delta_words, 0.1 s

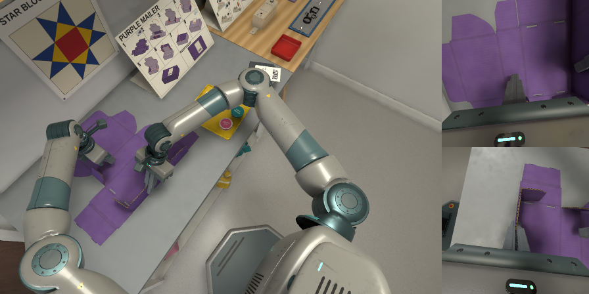R -250 870 221, -30 88 -37, -79 -1 61, 3. L -402 855 328, 7 99 9, 80 0 -60, 0. Base. Camera 911, 1 91 41, 100 -1 0

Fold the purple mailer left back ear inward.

R down 1 tipaway 0 close 3 L right 2 up 1 away 2 tipaway 0 B500500500
